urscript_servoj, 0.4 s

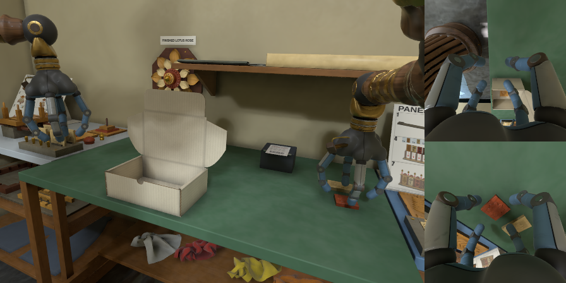R joints 55 57 -82 66 56 -80 5, 761 -491 45, 7 0 -100, 99 10 7, 89, tips 0 -54 179, 55 0 179, 0 55 179, -55 0 179. L joints 80 65 -106 127 66 -87 -85, 491 301 156, 0 -14 -99, 70 71 -10, 68, tips 0 44 179, 43 0 179, 0 -44 179, -43 0 178. Torso joints 414. Base. Camera -14 -394 360, 89 38 -27, 40 -91 4
servoj([0.9646, 1.0011, -1.4236, 1.1546, 0.9833, -1.3936, 0.0796]) # right
rq_move(139) # right
set_thumb([0.000, -0.054, 0.179]) # right
set_index([0.055, 0.000, 0.179]) # right
set_middle([0.000, 0.055, 0.179]) # right
set_ring([-0.055, 0.000, 0.179]) # right
servoj([1.3957, 1.1419, -1.8422, 2.2093, 1.1597, -1.5138, -1.4804]) # left
rq_move(166) # left
set_thumb([0.000, 0.044, 0.179]) # left
set_index([0.043, 0.000, 0.179]) # left
set_middle([0.000, -0.044, 0.179]) # left
set_ring([-0.043, 0.000, 0.178]) # left
set_torso([0.414])
set_base([0.000, 0.000, 0.0000])

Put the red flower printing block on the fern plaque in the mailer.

servoj([0.8634, 1.0041, -1.4053, 0.9834, 1.0084, -1.3873, 0.0229]) # right
rq_move(154) # right
set_thumb([0.000, -0.048, 0.179]) # right
set_index([0.046, 0.000, 0.178]) # right
set_middle([0.000, 0.047, 0.178]) # right
set_ring([-0.047, 0.000, 0.178]) # right
servoj([1.3964, 1.1421, -1.8424, 2.2105, 1.1597, -1.5139, -1.4801]) # left
set_index([0.044, 0.000, 0.179]) # left
set_base([0.000, 0.000, -0.0002])
